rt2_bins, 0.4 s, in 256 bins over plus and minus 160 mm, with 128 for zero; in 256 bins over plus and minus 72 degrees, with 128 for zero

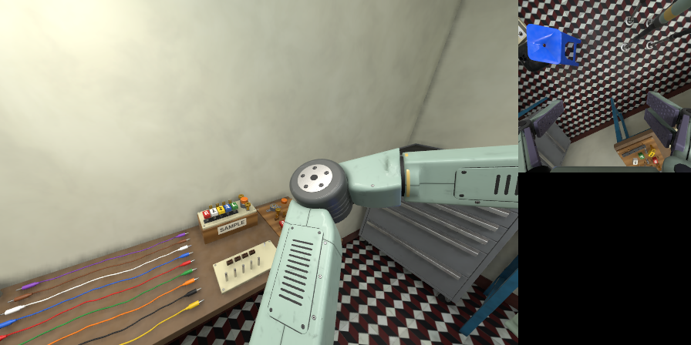R 362 -410 276, 0 0 -100, 0 100 0, 120. Base. Head 1 25. Camera 250 1 572, 90 2 -43, 2 -100 0

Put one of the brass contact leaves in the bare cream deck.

0 128 128 128 128 128 128 0 145 112 132 128 128
